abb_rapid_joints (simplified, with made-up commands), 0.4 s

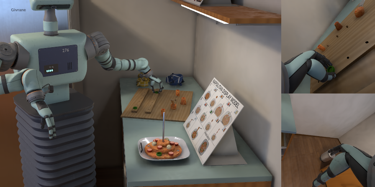R joints 49 67 -47 135 77 -103 105, 419 -203 216, 0 0 -100, 100 0 0, 81, tips 13 -10 103, 18 89 104, 3 90 105. L joints -42 35 71 52 102 -66 -37, -141 759 35, 0 0 -100, -65 -76 0, 20, tips 13 -23 104, 18 -54 106, 3 -56 105. Torso joints 306. Base. Camera 1555 -618 752, -76 56 -32, 59 81 0
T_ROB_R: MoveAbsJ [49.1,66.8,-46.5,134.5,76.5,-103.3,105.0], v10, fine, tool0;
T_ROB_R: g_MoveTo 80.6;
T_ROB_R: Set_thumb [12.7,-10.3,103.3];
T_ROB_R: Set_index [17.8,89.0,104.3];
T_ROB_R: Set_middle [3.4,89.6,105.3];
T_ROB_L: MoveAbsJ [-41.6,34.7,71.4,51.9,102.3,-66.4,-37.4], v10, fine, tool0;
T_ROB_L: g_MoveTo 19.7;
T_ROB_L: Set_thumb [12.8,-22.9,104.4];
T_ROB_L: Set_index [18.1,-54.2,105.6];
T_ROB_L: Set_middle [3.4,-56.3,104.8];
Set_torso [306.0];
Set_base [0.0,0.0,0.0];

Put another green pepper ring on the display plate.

T_ROB_R: MoveAbsJ [49.1,66.9,-46.5,134.5,76.5,-103.2,104.9], v10, fine, tool0;
T_ROB_R: Set_thumb [12.6,-10.3,103.3];
T_ROB_L: MoveAbsJ [-44.5,33.6,70.9,58.4,102.8,-67.8,-32.5], v80, fine, tool0;
T_ROB_L: g_MoveTo 3.7;
T_ROB_L: Set_thumb [12.9,-27.9,103.8];
T_ROB_L: Set_index [17.4,-49.3,104.7];
T_ROB_L: Set_middle [3.4,-55.1,104.8];
Set_base [0.2,-0.2,0.0];
